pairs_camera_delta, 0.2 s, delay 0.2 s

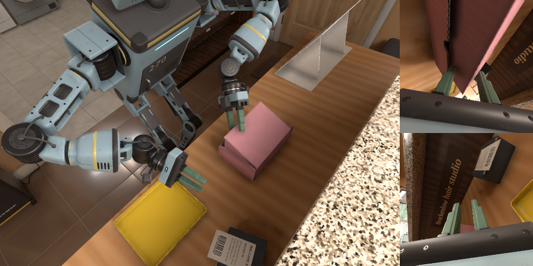R 1 153 708, 85 49 -20, -36 82 45, 22. L 131 -17 844, 16 99 6, 50 -2 -87, 42. Base. Camera 1590, -7 -59 -80

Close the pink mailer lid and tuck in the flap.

R: position x=-2 y=+20 z=-9 rotation rx=+5.5 ry=+1.9 rz=-3.1 | L: position x=-1 y=+1 z=+3 rotation rx=+4.6 ry=-4.1 rz=+2.6 | base forward=+0 left=+0 turn_left=+0.0
